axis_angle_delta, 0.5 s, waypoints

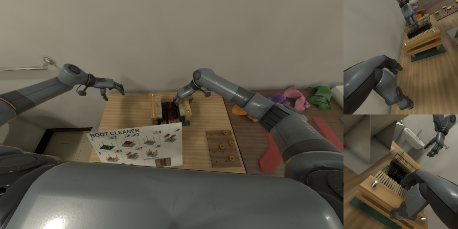R 558 -38 134, 1 0 -100, -19 98 0, 60, tips 16 6 124, 27 82 125, 6 83 125, -14 43 56. L 542 381 192, 0 0 -100, -58 82 0, 82, tips 17 2 124, 28 -96 125, 6 -96 125, -13 -41 66. Base. Head 4 60. Camera 117 5 741, 50 3 -87, 7 -100 0

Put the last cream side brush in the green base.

right position: -0.2 0.0 1.4; rotation: -0.88 -0.45 0.12 0.2; gripper: 6.7; thumb: 0.0 -0.3 0.0; index: 0.0 0.5 0.0; middle: 0.0 0.4 0.0; ring: 0.0 0.0 0.0
left position: 0.0 0.0 0.0; rotation: -0.01 0.20 -0.98 0.6; gripper: 8.3; thumb: 0.0 0.0 0.0; index: 0.0 0.0 0.0; ring: 0.0 0.0 0.0
base: 0.0 0.0 0.0
